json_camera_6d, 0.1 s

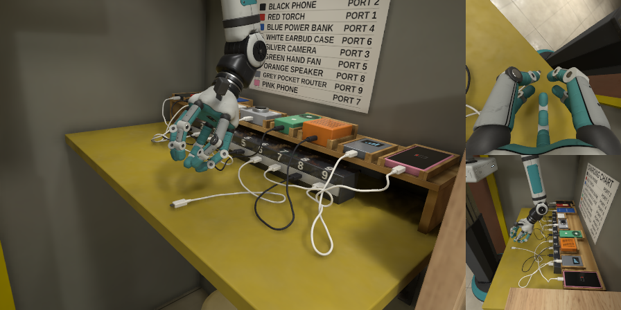R -81 7 604, -43 87 -23, -63 -10 77, 33, tips 0 -24 147, 23 -8 147, 15 20 146, -14 19 147, -23 -7 147. Base. Camera 300, 5 -94 -34
{"arm": {"position": [-0.081, 0.007, 0.604], "rotation": [-0.648, -0.477, -0.594, -0.629, -0.104, 0.770], "gripper": 0.033, "thumb": [0.000, -0.024, 0.147], "index": [0.023, -0.008, 0.147], "middle": [0.015, 0.020, 0.146], "ring": [-0.014, 0.019, 0.147], "little": [-0.023, -0.007, 0.147]}, "base": [0.000, 0.000, 0.000]}

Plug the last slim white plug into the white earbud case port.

{"arm": {"position": [-0.081, 0.028, 0.599], "rotation": [-0.699, -0.516, -0.496, -0.510, -0.126, 0.851], "gripper": 0.033, "thumb": [0.000, -0.025, 0.147], "index": [0.023, -0.008, 0.147], "middle": [0.015, 0.020, 0.146], "ring": [-0.014, 0.020, 0.147], "little": [-0.023, -0.007, 0.147]}, "base": [0.000, 0.000, 0.000]}
